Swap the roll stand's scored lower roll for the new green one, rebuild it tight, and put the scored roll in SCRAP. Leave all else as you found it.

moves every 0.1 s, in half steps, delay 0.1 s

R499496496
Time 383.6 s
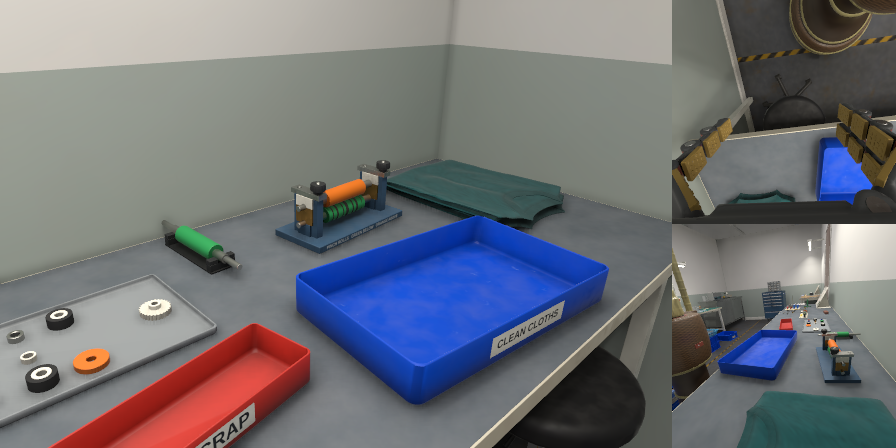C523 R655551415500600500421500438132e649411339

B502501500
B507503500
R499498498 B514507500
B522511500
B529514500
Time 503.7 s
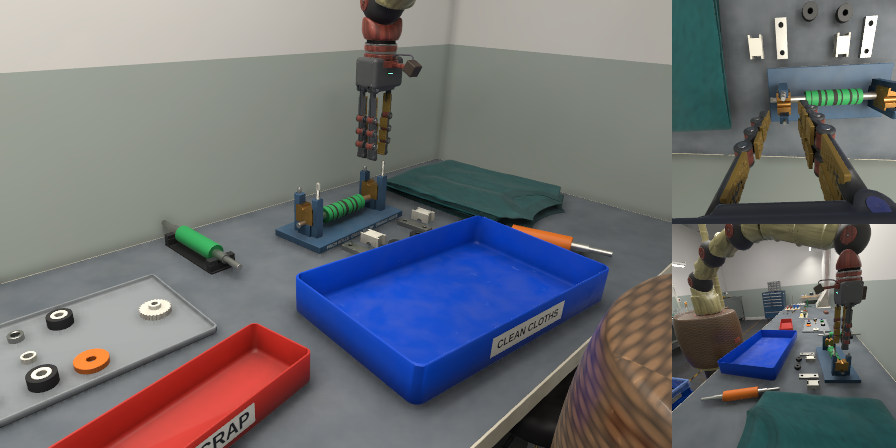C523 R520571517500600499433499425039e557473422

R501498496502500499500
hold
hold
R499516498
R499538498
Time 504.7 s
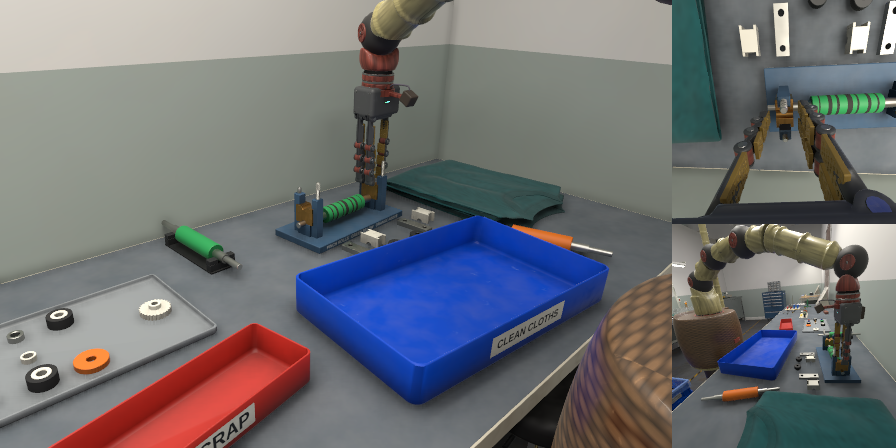C523 R520586517500600500433500425039e555481424

R501508497
hold
hold
hold
hold
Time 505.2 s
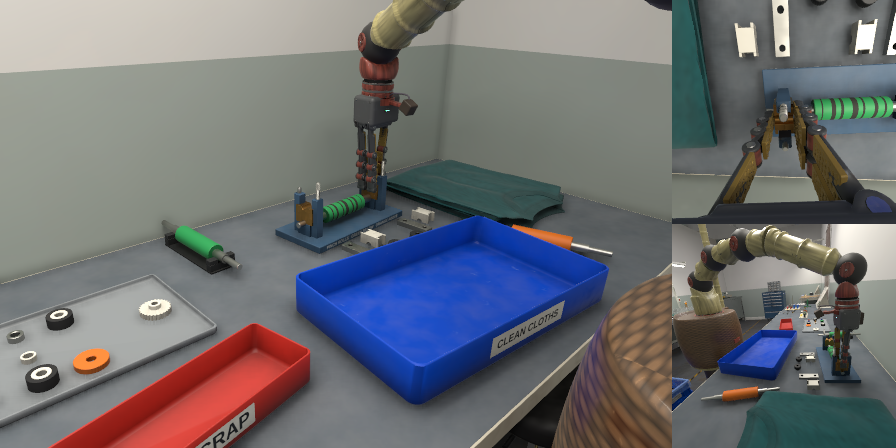C523 R520589517500600499433500425025e555484424

R501496496
hold
hold
hold
hold
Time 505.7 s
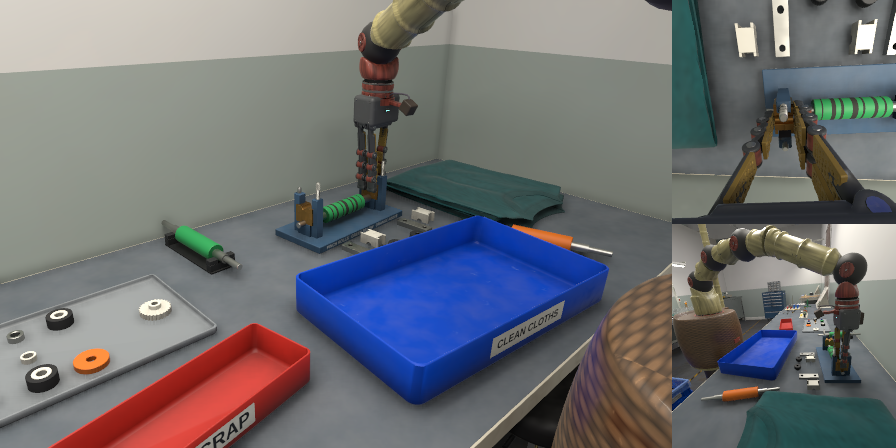C523 R520589517500600499433500425025e555484424

hold
R502496493
hold
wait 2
R501472496
R501446496
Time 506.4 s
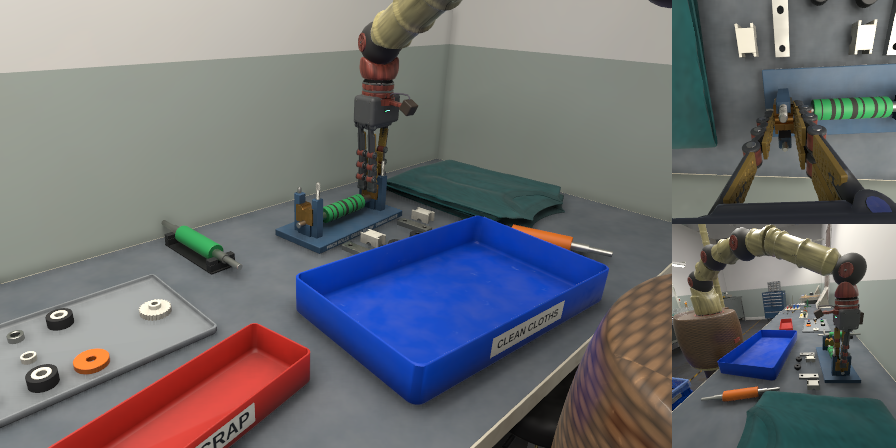C523 R520588517500600500433500425025e555483424

R501420496
R501410496
R501410496
R502416493
R505426479
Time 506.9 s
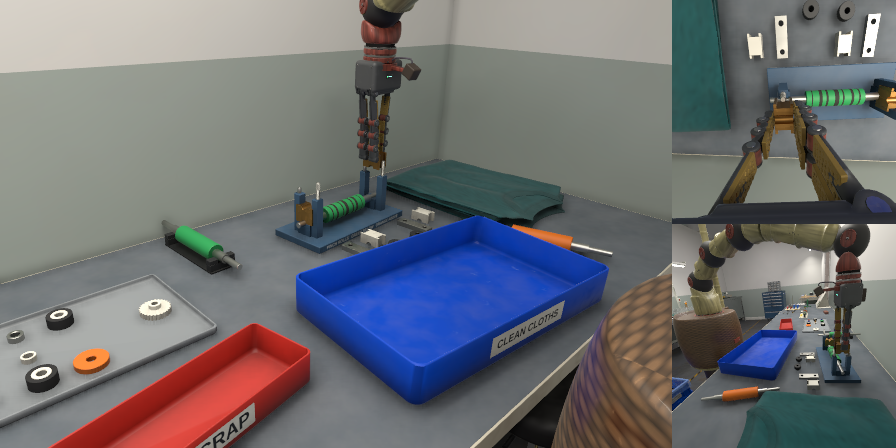C523 R520570517500600500433500425025e556474422

R513440459
R521464429
R529484402
R532504393500500500500
R529518402
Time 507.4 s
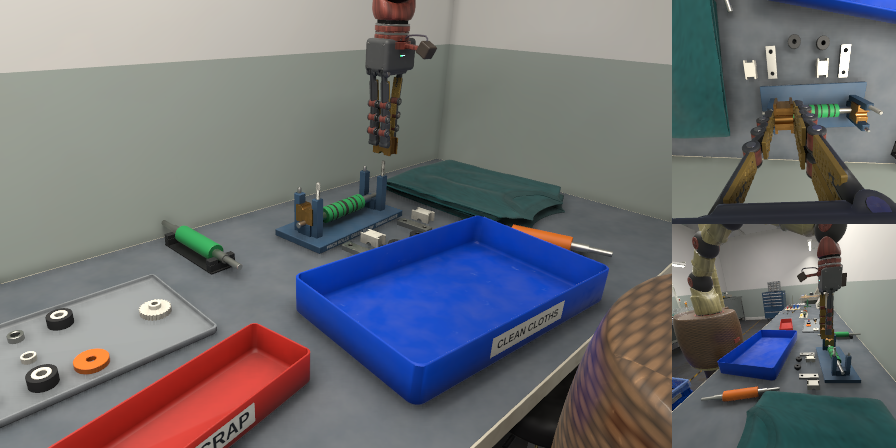C523 R525561502500600500433500425025e560453412

R520552433
R511584464
R503612486
R501618496
R501606496
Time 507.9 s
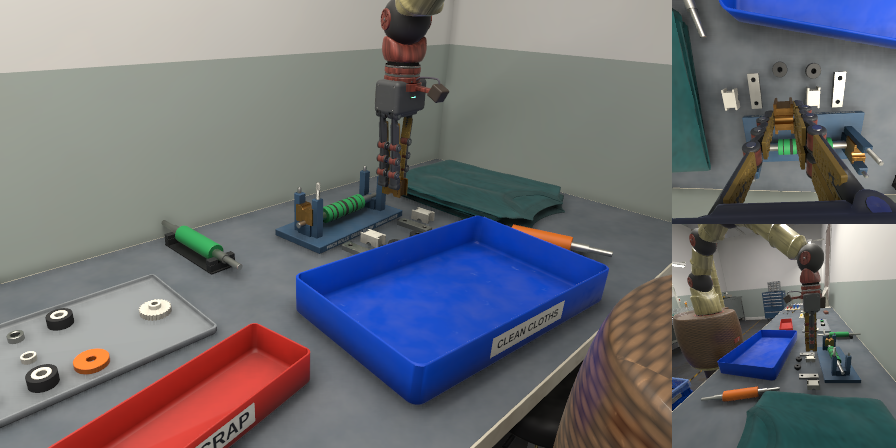C523 R529581490500600499433499425025e561451408

R501584496
R501556496
R501532497
R500512500
hold
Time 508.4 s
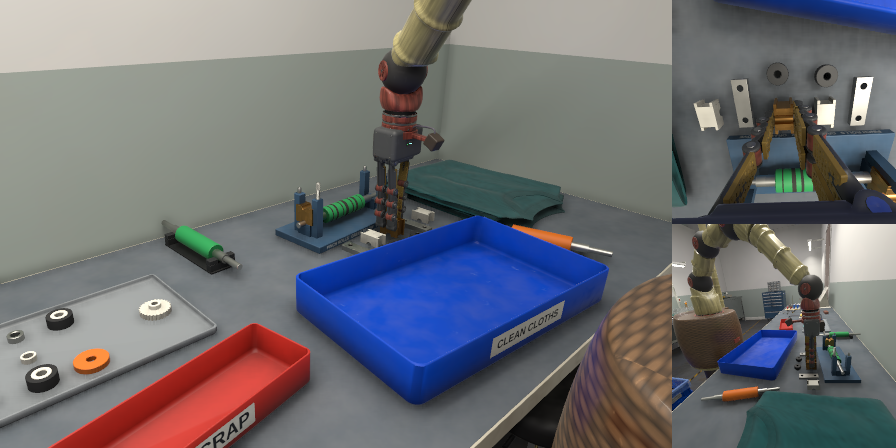C523 R529598490500600500433500425025e559462413

hold
R499496498500500500514
hold
hold
hold
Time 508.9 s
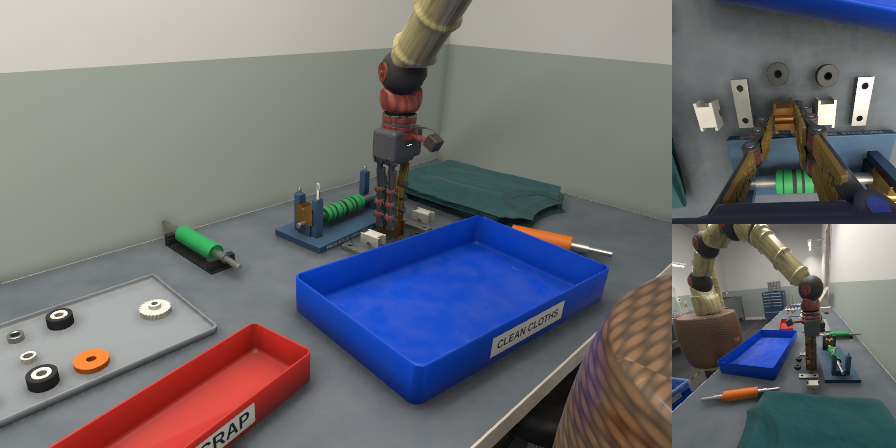C523 R529599490500600500433500425028e558463413

hold
hold
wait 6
R499470498
R499442498
R500406500
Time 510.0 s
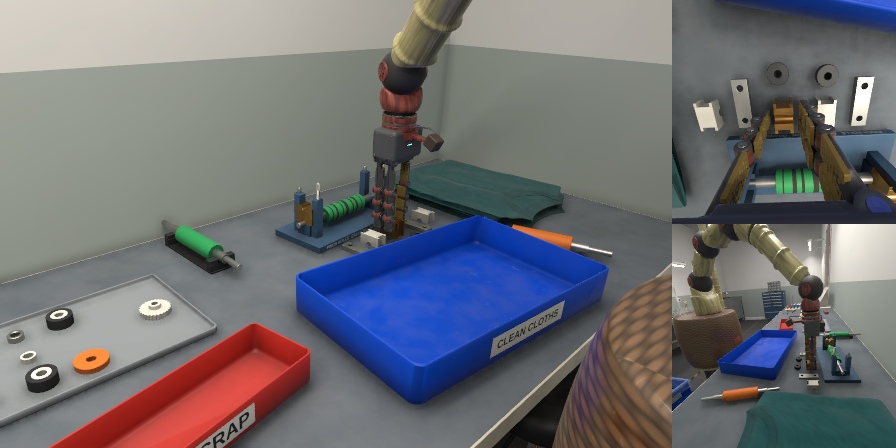C523 R529598490500600499433499425039e559462413

R501390496
R499380498
R494388496
R476414492
R450446486
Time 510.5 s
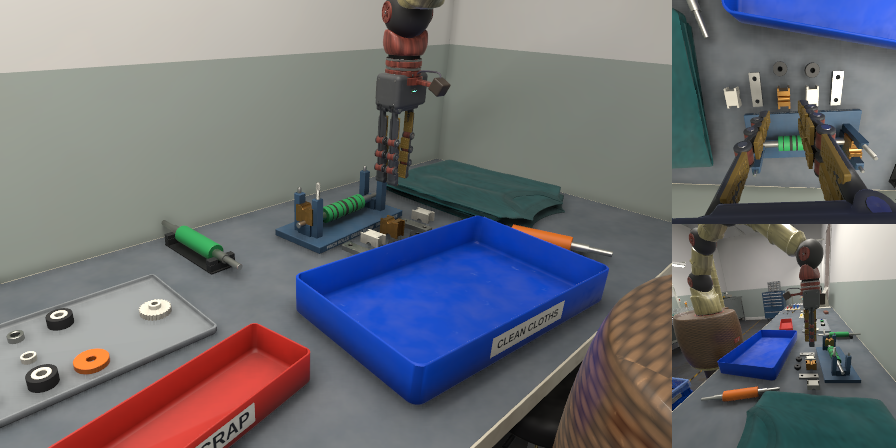C523 R528569490500600500433500425039e561445405

R418476479
R393490475
R381496471
R383498470
R394502470
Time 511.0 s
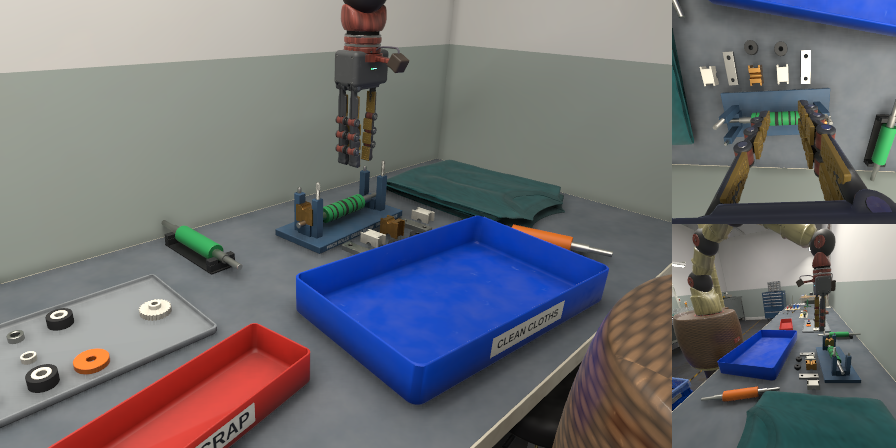C523 R507565485500600500433500425039e551447402

R408506476
R441520483
R471530491
R493522498
hold
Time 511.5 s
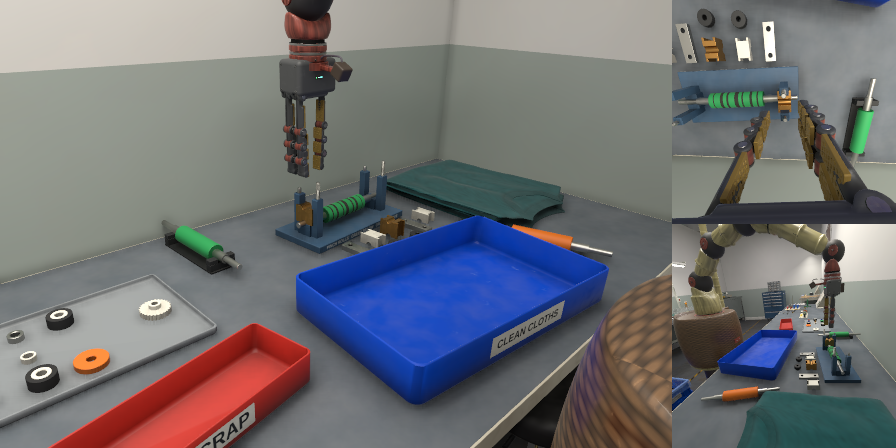C523 R487569480501600500433500425039e541454402

hold
hold
hold
hold
R502498499
hold
